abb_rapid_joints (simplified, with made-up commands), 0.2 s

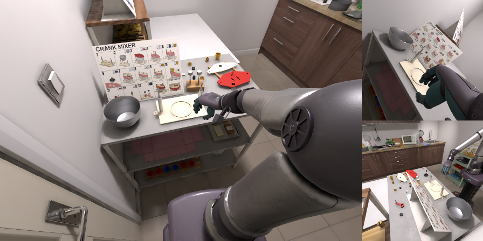R joints 46 2 27 127 67 44 -107, 442 10 125, 17 13 -98, 77 60 22, 28, tips 16 27 123, 21 68 125, 4 72 125, -12 73 122, -27 75 109. Torso joints 614. Base. Camera 16 145 633, 62 -7 -78, -11 -99 0
MoveAbsJ [46.4,2.0,26.5,126.5,67.4,43.6,-106.9], v10, fine, tool0;
g_MoveTo 27.9;
Set_thumb [15.7,27.3,123.0];
Set_index [21.0,68.4,124.8];
Set_middle [4.1,72.1,124.9];
Set_ring [-12.4,72.8,121.7];
Set_little [-27.3,74.7,109.3];
Set_torso [614.0];
Set_base [0.0,0.0,0.0];

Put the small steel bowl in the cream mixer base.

MoveAbsJ [40.2,7.4,31.7,124.6,74.0,41.4,-113.6], v300, fine, tool0;
g_MoveTo 36.1;
Set_thumb [15.3,20.7,124.0];
Set_index [20.9,71.7,125.3];
Set_middle [4.1,71.5,124.8];
Set_ring [-12.5,72.8,121.8];
Set_little [-27.3,74.5,109.4];
